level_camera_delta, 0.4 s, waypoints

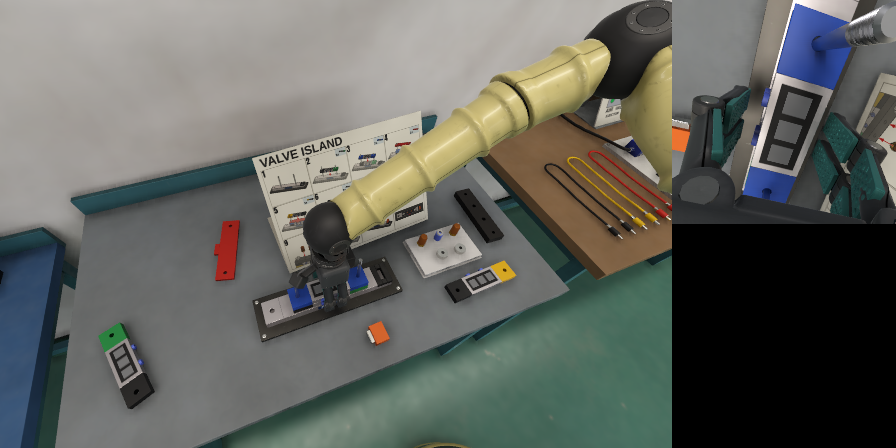R -5 638 277, 0 100 -1, -35 0 94, 73. Base. Camera 1544, 1 82 58, 100 -2 0

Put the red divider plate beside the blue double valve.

R494484498500504500500 B500500500
